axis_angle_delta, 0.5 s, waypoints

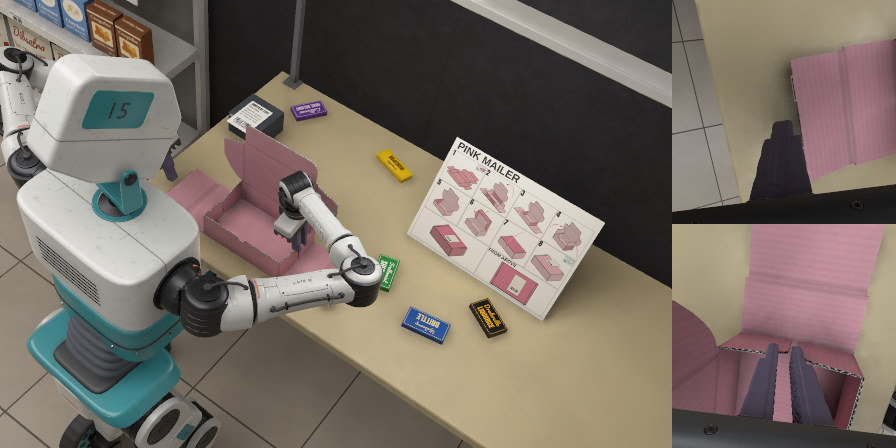R 480 -136 73, 18 1 -98, -98 -8 -18, 14. L 443 281 37, 10 -24 -96, 5 -97 25, 0. Base. Camera -507 -813 1635, 55 32 -77, 62 -78 11

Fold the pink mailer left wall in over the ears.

right position: 0.2 0.0 -1.0; rotation: 0.41 0.87 -0.29 0.1; gripper: 1.4
left position: 0.3 -0.9 -2.0; rotation: 0.69 0.39 0.61 0.1; gripper: 0.0
base: 0.0 0.0 0.0
